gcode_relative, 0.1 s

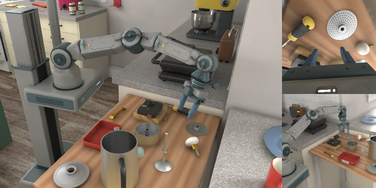R 702 -150 911, -26 -21 -94, 63 -78 0, 66. Base. Camera 737 -1060 1493, -22 84 -49, 96 26 3

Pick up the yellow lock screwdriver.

G91 G1 X-2.6 Y18.0 Z0.4 A0.7 B-1.1 C-10.5 S66.5
